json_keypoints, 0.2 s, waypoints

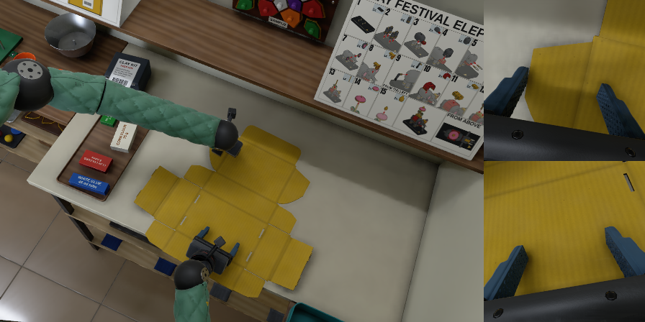R 687 -198 18, 76 12 -63, 15 -99 0, 90. L 938 -14 23, 32 18 -93, 15 -98 -14, 80. Camera 350 -406 1281, 41 22 -89, 60 -80 8
{"right": {"points": [594.9, -212.1, 94.3, 678.1, -143.5, 18.2, 695.0, -252.1, 18.1]}, "left": {"points": [898.9, -35.5, 134.4, 945.2, -62.9, 16.0, 930.2, 35.0, 29.8]}}

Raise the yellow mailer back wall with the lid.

{"right": {"points": [595.8, -212.9, 90.6, 678.1, -144.4, 13.4, 694.8, -253.0, 13.1]}, "left": {"points": [902.2, -61.7, 125.0, 944.7, -63.2, 4.1, 931.0, 21.5, 31.8]}}
